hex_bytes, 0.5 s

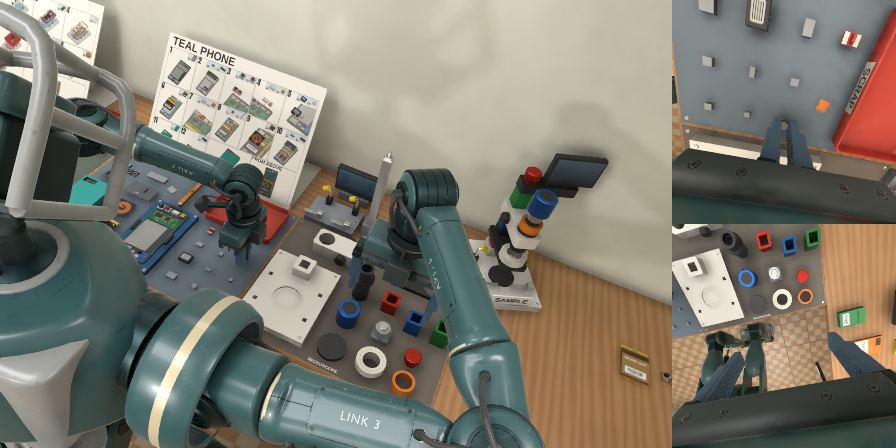R 170 622 475, 0 100 0, 92 0 -40, 110. L -79 866 729, 0 100 0, 40 0 91, 9. Base. Camera 1675, 10 71 70, 99 -14 0

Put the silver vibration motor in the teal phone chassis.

800800800800800800000AD56B86F0800800800F06800800800
